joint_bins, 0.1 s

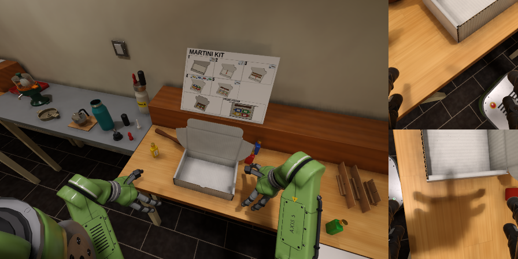R joints 2 -41 73 96 136 144 137, 424 -161 976, 28 20 -94, 95 -21 24, 126, tips 18 -74 147, 18 74 147, -18 74 147, -18 -74 147. L joints 37 -32 30 130 155 149 144, 358 236 951, 46 -33 -83, -70 -70 -11, 126, tips 18 74 147, 18 -74 147, -18 -74 147, -18 74 147. Torso joints 721. Base. Camera 112 10 1569, 69 11 -72, 15 -99 0

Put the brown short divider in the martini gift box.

128 128 128 128 128 128 128 255 128 128 128 128 128 128 128 128 128 128 128 128 128 128 128 128 128 128 128 255 128 128 128 128 128 128 128 128 128 128 128 128 128 130 123 130
